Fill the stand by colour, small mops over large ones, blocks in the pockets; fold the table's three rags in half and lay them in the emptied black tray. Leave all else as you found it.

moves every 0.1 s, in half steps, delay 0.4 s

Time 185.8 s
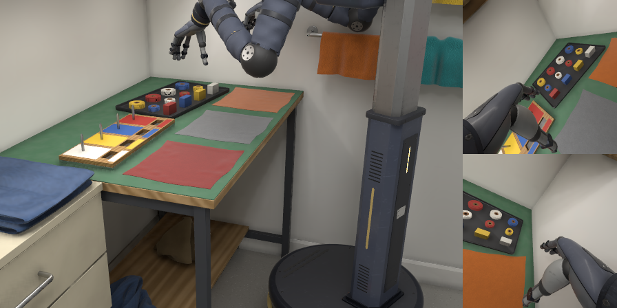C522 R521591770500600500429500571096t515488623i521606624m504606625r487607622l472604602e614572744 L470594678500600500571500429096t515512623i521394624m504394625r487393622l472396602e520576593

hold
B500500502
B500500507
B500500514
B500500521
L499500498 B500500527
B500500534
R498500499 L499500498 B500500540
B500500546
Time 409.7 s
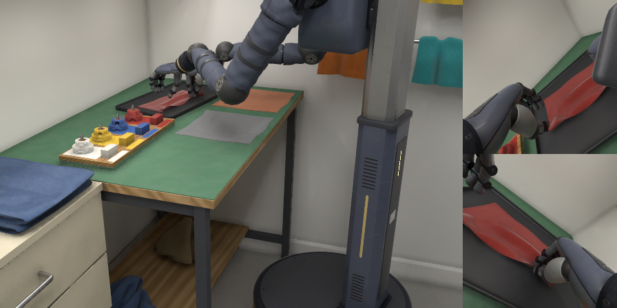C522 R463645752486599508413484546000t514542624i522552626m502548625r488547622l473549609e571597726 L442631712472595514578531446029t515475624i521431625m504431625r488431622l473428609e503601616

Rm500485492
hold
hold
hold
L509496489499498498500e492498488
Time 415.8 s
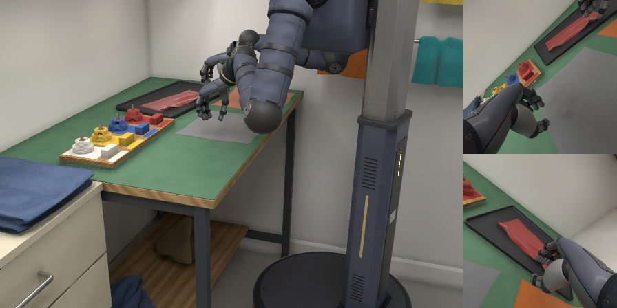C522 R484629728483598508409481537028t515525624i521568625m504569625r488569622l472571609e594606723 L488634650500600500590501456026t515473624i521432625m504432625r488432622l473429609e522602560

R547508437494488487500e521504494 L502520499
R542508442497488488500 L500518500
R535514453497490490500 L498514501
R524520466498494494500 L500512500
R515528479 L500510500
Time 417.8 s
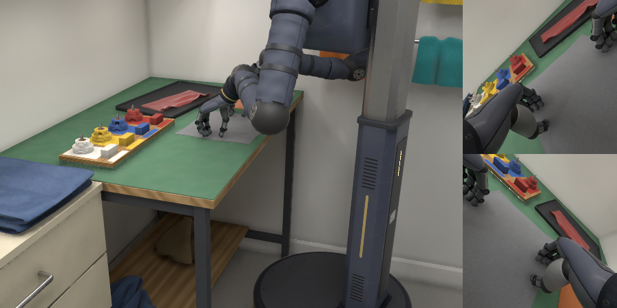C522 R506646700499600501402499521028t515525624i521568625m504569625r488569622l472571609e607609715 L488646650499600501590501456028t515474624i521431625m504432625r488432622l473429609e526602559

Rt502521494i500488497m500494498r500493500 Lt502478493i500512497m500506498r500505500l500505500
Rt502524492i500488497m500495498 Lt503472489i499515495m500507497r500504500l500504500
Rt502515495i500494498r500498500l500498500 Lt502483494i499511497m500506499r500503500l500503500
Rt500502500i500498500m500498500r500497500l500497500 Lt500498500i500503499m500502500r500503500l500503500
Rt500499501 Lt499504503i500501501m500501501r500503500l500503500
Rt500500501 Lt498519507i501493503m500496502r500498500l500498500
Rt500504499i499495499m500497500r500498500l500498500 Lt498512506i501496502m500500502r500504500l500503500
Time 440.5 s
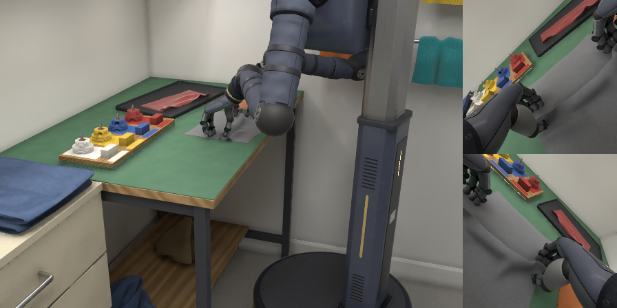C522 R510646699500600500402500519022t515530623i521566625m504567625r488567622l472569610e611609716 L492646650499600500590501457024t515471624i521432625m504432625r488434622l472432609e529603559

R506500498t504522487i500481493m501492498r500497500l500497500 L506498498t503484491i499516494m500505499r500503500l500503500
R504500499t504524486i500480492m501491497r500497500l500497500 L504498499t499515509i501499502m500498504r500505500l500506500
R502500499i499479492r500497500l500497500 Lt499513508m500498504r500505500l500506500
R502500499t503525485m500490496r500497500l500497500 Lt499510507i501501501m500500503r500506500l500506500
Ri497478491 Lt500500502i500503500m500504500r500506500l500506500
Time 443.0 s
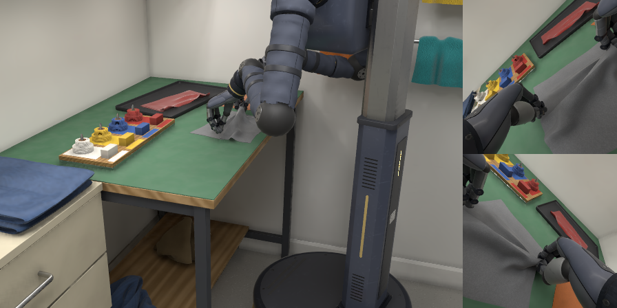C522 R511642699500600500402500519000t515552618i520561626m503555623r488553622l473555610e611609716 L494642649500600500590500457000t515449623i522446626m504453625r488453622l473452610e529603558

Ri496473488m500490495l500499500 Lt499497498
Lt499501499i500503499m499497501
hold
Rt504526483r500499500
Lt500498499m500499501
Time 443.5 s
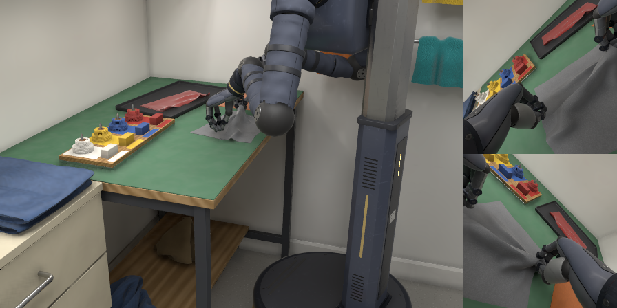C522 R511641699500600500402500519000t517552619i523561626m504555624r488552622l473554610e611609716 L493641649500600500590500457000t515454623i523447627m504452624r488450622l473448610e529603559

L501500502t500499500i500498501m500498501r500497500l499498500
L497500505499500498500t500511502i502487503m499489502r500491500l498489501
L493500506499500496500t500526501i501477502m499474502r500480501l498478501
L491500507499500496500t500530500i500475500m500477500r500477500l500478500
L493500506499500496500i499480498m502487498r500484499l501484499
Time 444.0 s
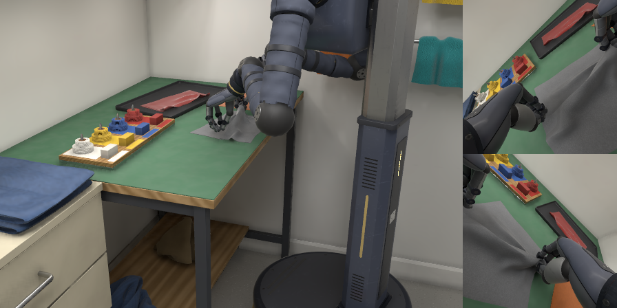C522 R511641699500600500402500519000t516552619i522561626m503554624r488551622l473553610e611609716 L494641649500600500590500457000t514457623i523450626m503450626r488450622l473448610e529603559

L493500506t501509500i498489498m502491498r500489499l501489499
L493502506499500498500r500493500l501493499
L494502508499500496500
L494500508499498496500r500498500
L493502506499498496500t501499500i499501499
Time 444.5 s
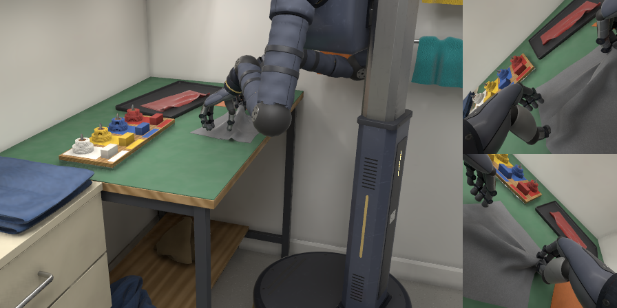C522 R511641699500600500402500519000t516552619i522561626m503554624r488551622l473553610e611609716 L492641651503600499590497457051t514488623i523419626m504423626r488423622l471420610e527604561

L495502505
hold
L500500500
hold
L500502500
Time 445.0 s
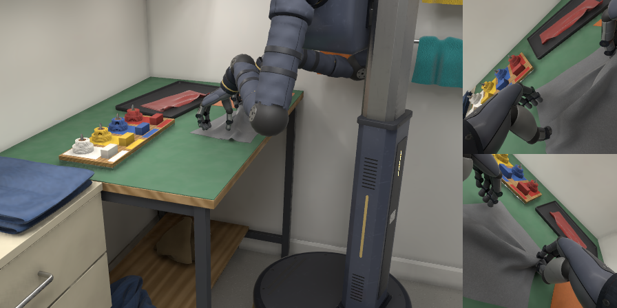C522 R511641699500600500402500519000t516552619i522561626m503554624r488551622l473553610e611609716 L490641652506600498591494458054t515488624i521419625m504419625r488419622l472416609e526605564

L498506501e493498498
L500510500
L500510500
L500512500
L500512500
L500510500
L500510500
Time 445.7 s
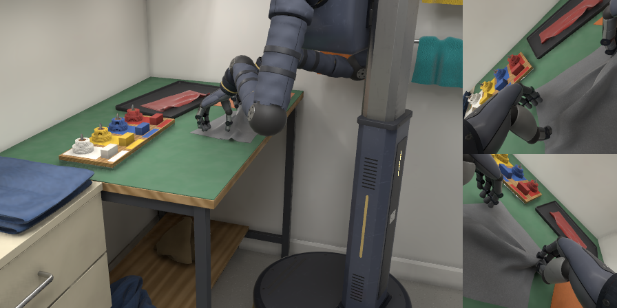C522 R511641699500600500402500519000t516552619i522561626m503554624r488551622l473553610e611609716 L490643653506600498591494458053t515487624i521419625m504419625r488419622l472416609e525605564

R498500501 L496508501
R497500503 L490506501
R493500504 L482504501
R488500503 L478504502
R485500504 L478504502i500498501m500497501
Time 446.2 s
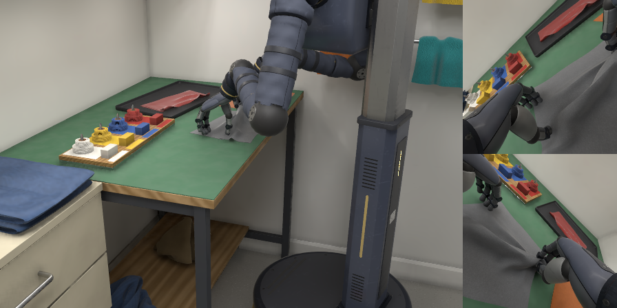C522 R511641699500600500402500519000t516552619i522561626m503554624r488551622l473553610e611609716 L490645653506600498591494458053t515487624i521419625m504419625r488419622l472416609e525605564

R485500504 L477504500m500496501
R487500504 L477504500i501497501
R488500503 L477506500i501495500m500496501
R490500503 L477506500m500496501
R492500502 L477506500i500494500
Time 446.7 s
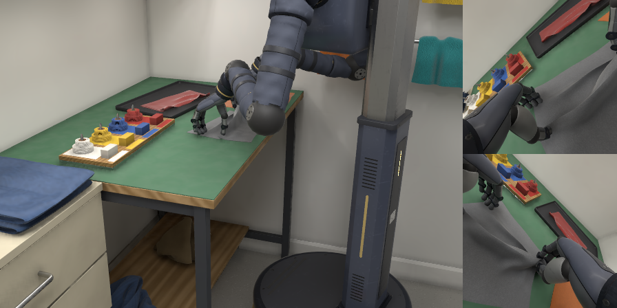C522 R509641700500600500402500519000t516552619i522561626m503554624r488551622l473553610e609609716 L486646654506600499591494458051t515487624i521421625m504422625r488419622l472416609e523605565

R494500502 L484500500m499495501
L495492497499500502500
L505486496501500504500t500502500i499496500m499494501r500498500l500499500
L515484496501500504500i499500500m500499500
L519486495501500504500t500503500i500499500m500500499r500497500l500497500
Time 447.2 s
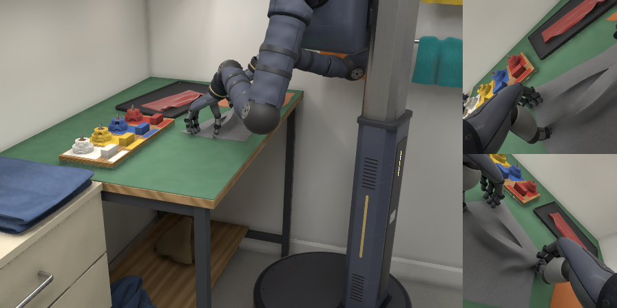C522 R506641700500600500402500519000t516552619i522561626m503554624r488551622l473553610e606609716 L481646654506600499591494458052t515487624i522420625m504421625r488419622l472416609e520605566

L523490493501500504500
L521490494t500503500i500499500m500499500r500497500l500497500
L519492495501500502500i500499500
L515494496501500502500
hold
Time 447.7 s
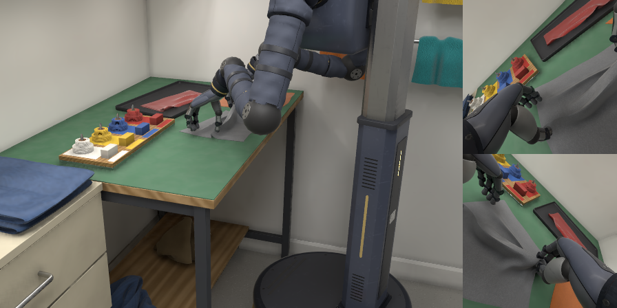C522 R506641700500600500402500519000t516552619i522561626m503554624r488551622l473553610e606609717 L483642653502600499591498458059t515489624i521415625m504416625r488416622l472414609e523604564

hold
L500500500
hold
L500502500t500494500i500505500m500505500r500505500l501505500
L502508501
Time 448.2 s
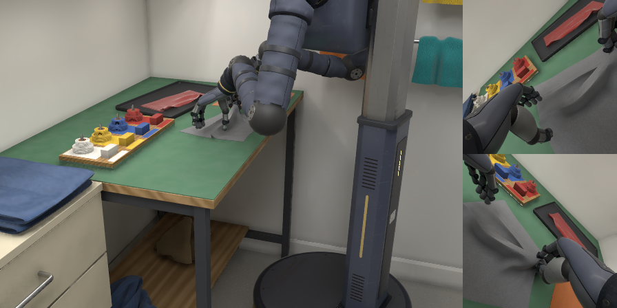C522 R506641700500600500402500519000t516552619i522561626m503554624r488551622l473553610e606609717 L487641652501600500591499458062t515492624i521414625m504415625r487414622l472411609e525604563

L503512503501500502500t500494500i500505500m500505500r500505500l500504500
L502512506t500496500i500505500m500505500r500505500l500504500
L501512504t500492500i500505500m500503500l500504500e496498501
L501512504t500499500i500502500m500502500l500501500
L501510502t500492499i500505499m500504499l500501500
L500510500t500502500i501500500m500501500
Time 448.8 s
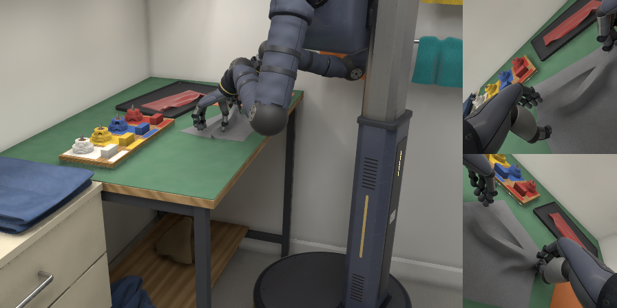C522 R506641700500600500402500519000t516552619i522561626m503554624r488551622l473553610e606609717 L487642652500600500591500458051t515486624i521420625m504420626r488419622l473417609e525604563

L500510500i500499500
L500510500
L502508499
L502506499500500500500
Lm501499500
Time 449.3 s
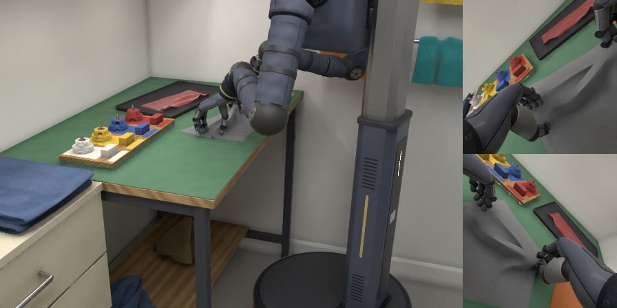C522 R506641700500600500402500519000t516552619i522561626m503554624r488551622l473553610e606609716 L487645653500600500591500458041t515480624i521425625m504424625r488422622l473420609e525604563

hold
Lt500497500i500501500m501500500r500507500l500507500
Lt501488499i500506500m500503500
Lt502479496i500511498m500506499
Lt502478495i500512498m500507499l500502500
Lt501483495i500512498m500508499r500504500l500504500
Lt500496500i500505500r500505500l500505500
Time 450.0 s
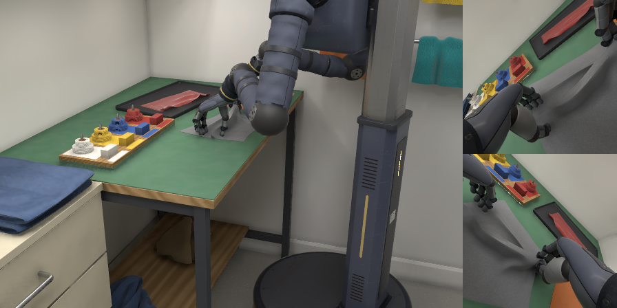C522 R506641700500600500402500519000t516552619i522561626m503554624r488551622l473553610e606609716 L487646653499600500591501458043t515482624i521424625m504424625r488426622l473424609e526604563

Lt499503502r500506500l500505500
Lt499507503m500503501r500505500l500505500
hold
Lt499506502i500498501m500500501r500499500l500499500
Lt499506502i500496501m500498501r500501500l500501500
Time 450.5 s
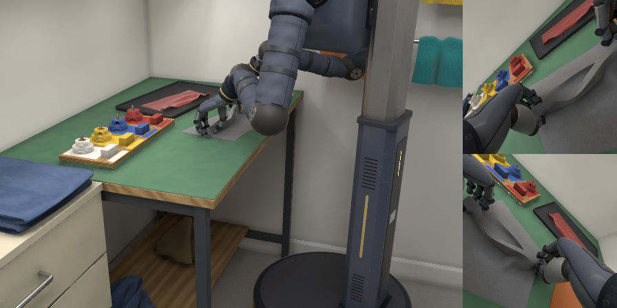C522 R506641700500600500402500519000t516552619i522561626m503554624r488551622l473553610e606609716 L487646653499600500591501458008t517458619i521438623m504432624r488432622l472430609e526604563

Lt499507502i500497501m500500501r500497500l500497500
Lt500502501m500499501r500502500l500502500
Lt501492498i500503500m500502500
Lt502483495i500508498m500504499
Lt502481493i500510497m500505498
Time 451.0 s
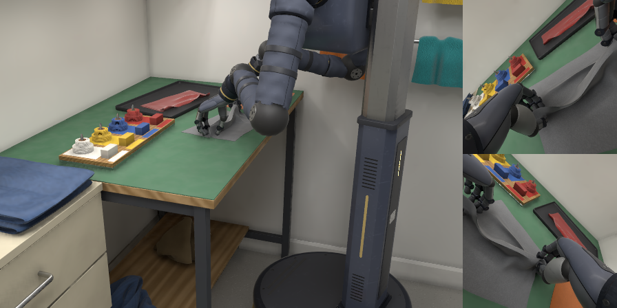C522 R506641700500600500402500519000t516552619i522561626m503554624r488551622l473553610e606609716 L487646653499600500591501458018t515467623i521436624m504434625r488437622l472434609e526604563

Lt501490497i500507498m500504499r500502500l500502500
L502500499t500499500i500502500m500502500
L502498499t500503502i500500501m500500501l500502500
L500498500t499505502r500502500l500502500
L500498500t499506502r500502500
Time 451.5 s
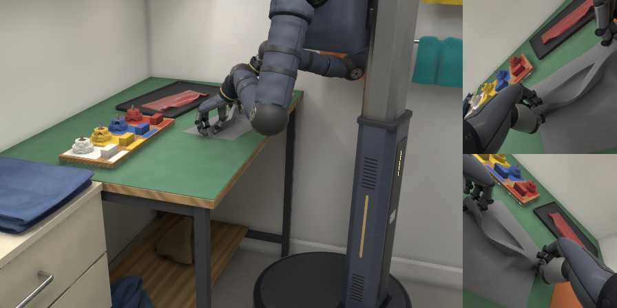C522 R506641700500600500402500519000t516552619i522561626m503554624r488551622l473553610e606609716 L487646653499600500591501458001t516455620i521441623m504437624r488438622l472436609e526604563

Lt499505502i500499501r500502500l500502500
Lt500504501
Lt500509502i500496501m500499501r500494500l500494500
Li500496500
L500498500t500503501i500499500m500502501r500498500l501498500
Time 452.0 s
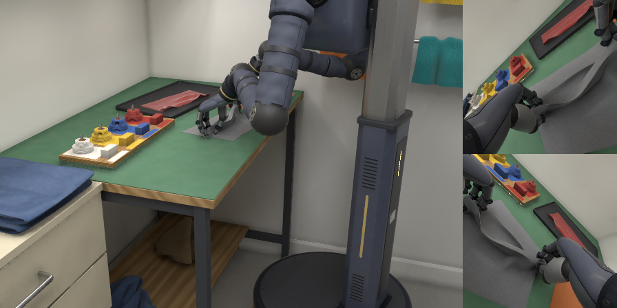C522 R506641700500600500402500519000t516552619i522561626m503554624r488551622l473553610e606609716 L487646653500600500591500458006t516460622i521441625m504438624r488441622l472439609e526604563

L498496501m500499500r500503500l501503500
L498494501t501488497i499507499m500502499r500506500l500506500
Lt502474490i499514495m500506497l500505500
L498496501t499500500i500501500m500502500
Lt499508503m500503501r500506500l500506500
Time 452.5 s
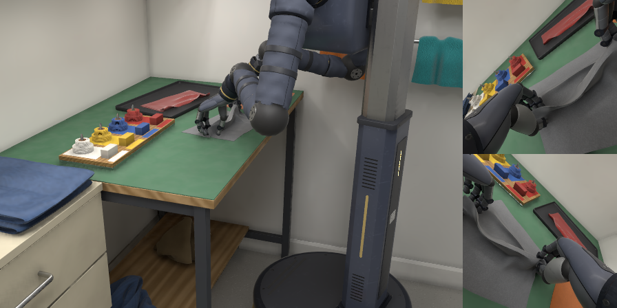C522 R506641700500600500402500519000t516552619i522561626m503554624r488551622l473553610e606609716 L487646653500600500591500458016t515468624i521437625m504438626r488437622l472435609e525604563

Lt499510503i500497501m500502502l500506500
Lm500504500r500506500l500506500
Lt500502500m500505500r500506499l500506500
Lm500505500r500505499
Lm500505500
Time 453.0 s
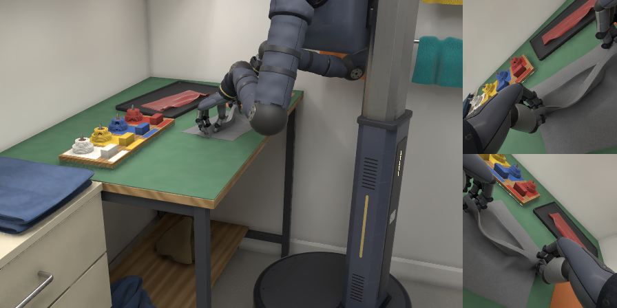C522 R506641700500600500402500519000t516552619i522561626m503554624r488551622l473553610e606609716 L487645653500600500591500458007t515463624i521441625m504441625r487445622l472444610e525604563

Lm500505500
Lm500505500
R498494501 L501492498t501489497i500505498m500502498r500497500l501497500
R497486503501502502500 L501482498t503473489i500514495m500505496
R495476504 L501474498500502500500t505462479i499521491m501509494
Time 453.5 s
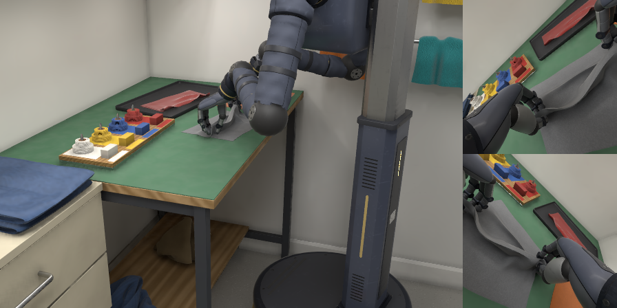C522 R506641700500600500402500519000t516552619i522561626m503554624r488551622l473553610e606609716 L487645653500600500591500458008t515466624i521440625m504448625r487452621l472451610e525604563

R494472502 L501468498t505465479i499518492m501511494
R494470502501502502500 L501466498501502502500
R495468504501502504500 L501464498r500501500l500501500
R495466504502502506500 L499462498501502502500i501520491m498512494
R497466503502502506500 L496462501501502504500
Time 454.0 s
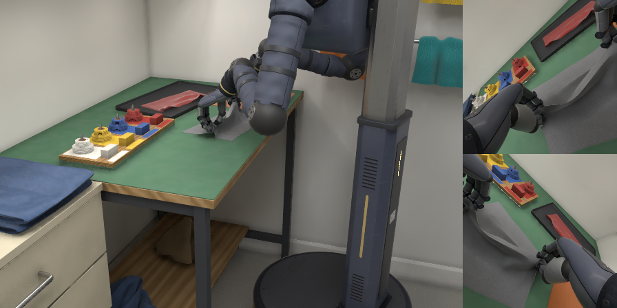C522 R505638701499600500402499520000t516552619i522561626m503554624r488551622l473553609e605609717 L487641653499600500590501457000t516458622i520444624m504451624r488450621l473448610e525604563

R497466503502500506500 L494462502502502506500t503466479r500501500
R497466505501500504500 L494462502502502506500t502466479i496521490r500502500l500501500e483498505
R495466505501502504500 L492464502502502506500m500510494
R493468506504502505500 L489464505502502506500
R491468507504502505500 L490464507502502506500i500523489m501510494l500501500
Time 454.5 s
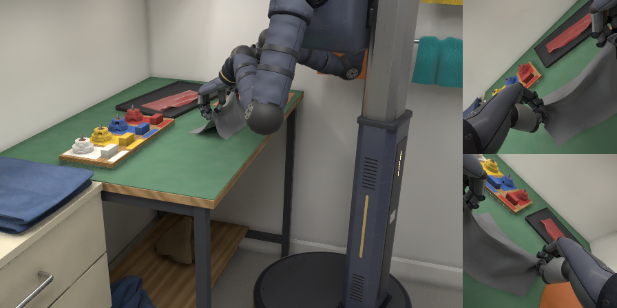C522 R504628702495600502403495522000t516552619i522561626m503554624r488551622l473553610e602609717 L487630652497600501590504456000t520456622i525443625m505453624r487451621l473449610e522604563

R490468507502502506500 L488466508502502506500i501524489
R490470507502502506500 L486466508502502506500t504467480
R490470507502502506500 L484466509502502506500i500525489
R490470507502502506500 L484470511502502506500m502510495
R490472507501502504500e482494509 L484470511504502505500t503467479
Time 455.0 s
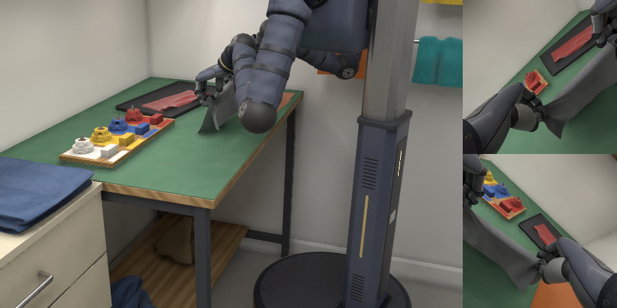C522 R502619703490599504403490523000t516552619i522561626m503554624r488551622l473553610e599608718 L484620654491600503588509454000t517455621i519441625m503454624r487453621l473450610e518604566

R491478507501502504500 L486474508503502503500
R491480507501502504500 L488478508501502504500m501510494
R495484504 L491482507
R497488503501500502500 L495486504501500502500
R499494502 L496492501i497526488
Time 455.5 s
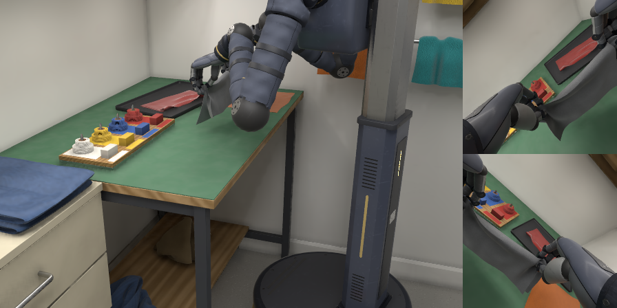C522 R499612705486599505404485524000t516552619i522561626m503554624r488551622l473553610e595608719 L480613656486599505587514453000t519454622i523441626m505455624r487453621l473451610e514604569

hold
R500500500 L500500500
hold
hold
hold
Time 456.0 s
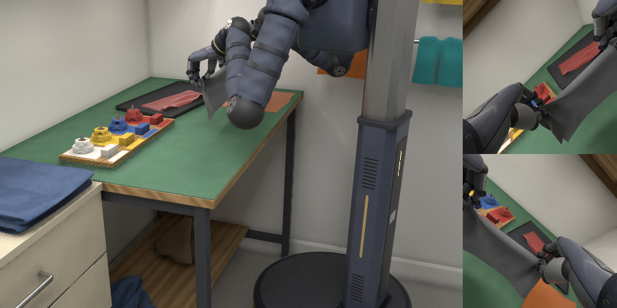C522 R497608706484599506405483525000t516552619i522561626m503554624r488551622l473553610e593607720 L477608658484599506586517452000t519453621i522441626m504457623r487453621l473451610e511604572

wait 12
R494500508502502501500 L494500508501500502500
R488498516 L488500516
R483498521501500502500 L481500522501502502500
R478500527501500504500 L477500527501502504500
R475502530501502504500 L475500530503502503500e481498522
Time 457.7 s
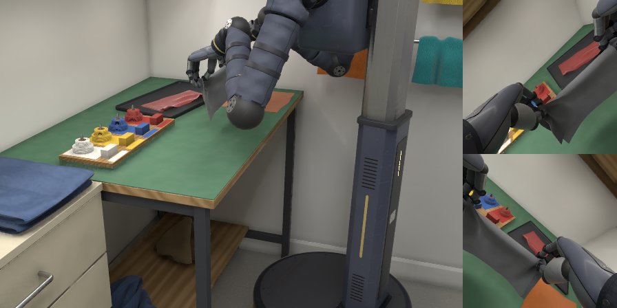C522 R497608707484599506405483525000t516552619i522561626m503554624r488551622l473553610e593607720 L477608658484599506586517452000t519453621i521440626m504457623r487453621l473451610e511604572

R474500532501502504500 L472500533503502503500e480498524
R471498537502502506500 L467500538501502504500e481498530
R468498542 L466500543502500506500e483498536
R465500545502502506500 L463498546504500505500
R465500545504502505500 L461500546504502505500
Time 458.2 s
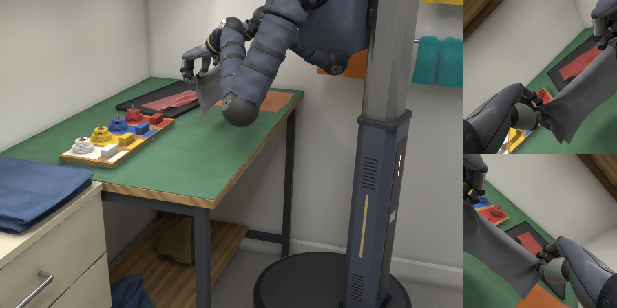C522 R491608714481598508406480526000t516552619i522561626m503554624r488551622l473553609e590605723 L471608666482598508585520451000t519453621i521440626m504457623r487453621l473451610e507604579

R463500546504502505500 L459500547504502505500
R463498546502502508500 L459500547504502505500
R464498548502502508500 L460498549504502507500
R464500548504502505500 L462498548502502508500
R462500548504502505500 L462500548502502506500
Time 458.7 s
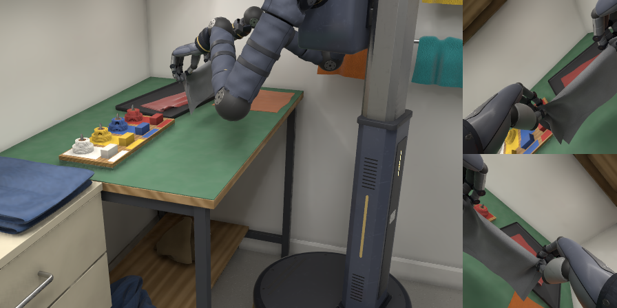C522 R482608725478597510407476527000t516552619i522561626m503554624r488551622l473553610e587603726 L461608677478597510584524451000t519453621i521440626m504457623r487453621l473451610e503603587

R463500546502502506500 L459500547504502505500
R463498546502502508500 L459500547504502505500
R463498546504502507500 L459500547504502505500e481484535
R463500546504502505500 L460498549504502507500e481484535
R463500546502502506500 L459498547e484484538
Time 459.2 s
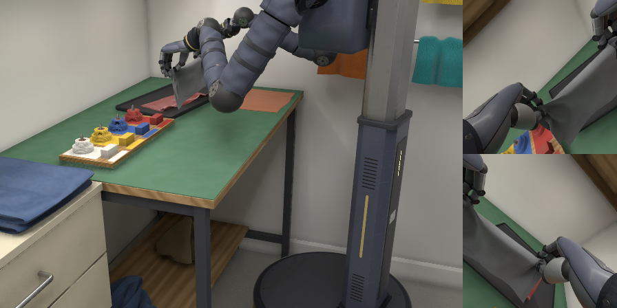C522 R472608739473595513409470528000t516552619i522561626m503554624r488551622l473553609e582600730 L450608690473596512581529450000t519453621i521440626m504457623r487453621l473451610e499601598

R463500546502502506500 L461500546504500505500e486484539
R464498548504502507500 L461500546504502507500e476474532
R464498548504502507500 L462500548504502507500e469466530
R463500546504502505500 L459498547504502505500e475468536
R463500546502502506500 L459500547504502505500e485474542
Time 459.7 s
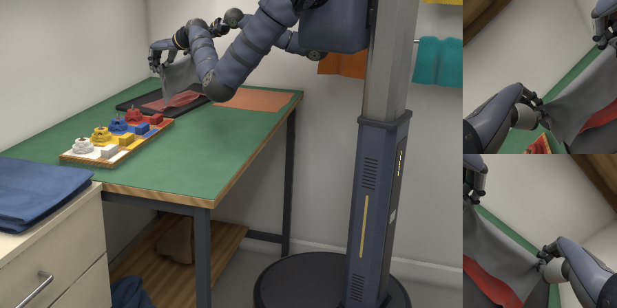C522 R460608753468593515411465529000t516552619i522561626m503554624r488551622l473553610e574595734 L438608705468594515579535450000t519453621i521440626m504457623r487453621l473451610e493596611

R463500546502502506500 L459500547502502506500
R464498543504502505500 L462498544502502506500
R468498540504502505500 L466498541504502505500
R472498535504500505500 L469500536504500505500
R476500532502500506500 L474500532504500505500
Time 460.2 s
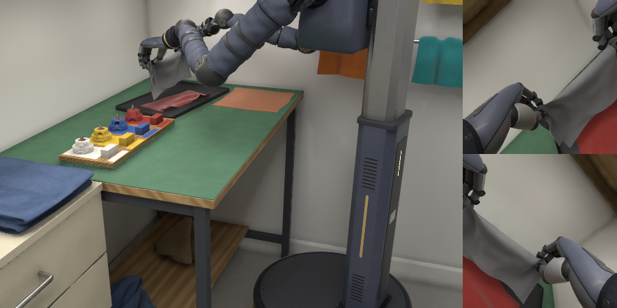C522 R451608765464591518413460529000t516552619i522561626m503555624r488551622l473553609e568590736 L428608717464592518576540449000t519453621i521440626m504457623r487453621l473451610e488590619

R478500527501502504500 L477498529
R482498524501502504500 L480498524501502504500
R485498519 L485498519
R488500516 L487500514
R491498511502500501500 L489500511502500501500
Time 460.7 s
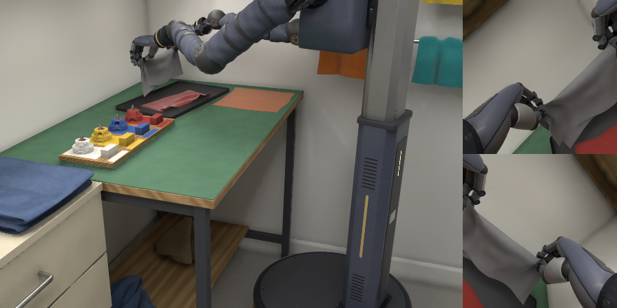C522 R443608775460589520415456529000t516552619i522561626m503555624r488551622l473553609e560582737 L419608728460590520574544449000t519453621i521440626m504457623r487453621l473451610e487583630

R494500510 L490498509
R495500505501502502500
L501500502
hold
hold
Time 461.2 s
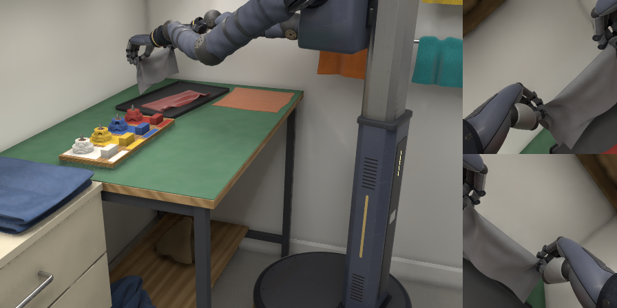C522 R439608779459589521416454529000t516552619i522561626m503555624r488551622l473553609e555578738 L415608732459589521573546449000t519453621i521440626m504457623r487453621l473451610e487578636

hold
hold
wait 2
R502508499 L501508498
R504518499 L503518497
R503526497 L504526499
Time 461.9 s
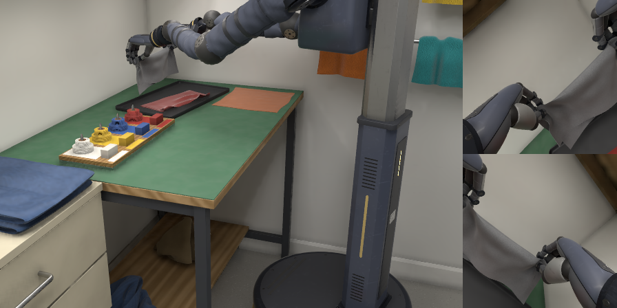C522 R439608780458588522417453530000t516552619i522561626m503555624r488551622l473553610e555577738 L415608733459589522573546449000t519453621i521440626m504457623r487453621l473451610e487577637

R503528497 L504528499
R506530498 L503530497
R508530498 L505530496
R509528495 L509528495
R512526492 L515526494
R518520491 L518520491
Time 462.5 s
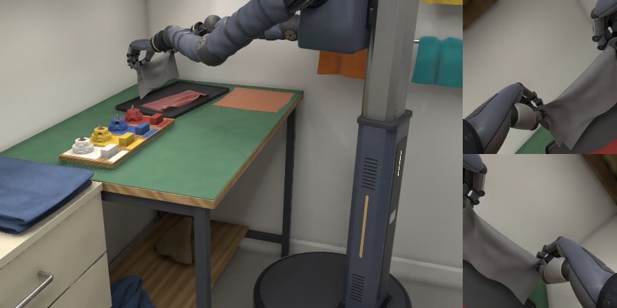C522 R439613780458588522417453530000t516552619i522561626m503555624r488551622l473553609e555579737 L415613733459589522573546449000t519453621i521440626m504457623r487453621l473451610e488579637

R522516490 L521516488
R524514489 L523516487
R523516487 L523516487e505520480
R523516487 L523514487e505518480
R524516489 L524516489e507518481
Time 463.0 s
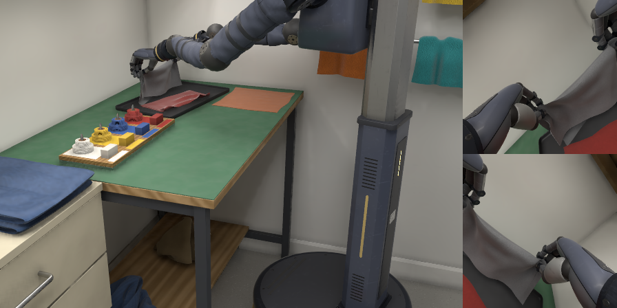C522 R442620778458588522417453530000t516552619i522561626m503555624r488551622l473553609e558583735 L418620731459589522573546449000t519453621i521440626m504457623r487453621l473451610e491583635

R524516489 L524516489
R524518489 L523518487
R521518488 L522516490
R521518488 L522518490
R521518488 L521520488
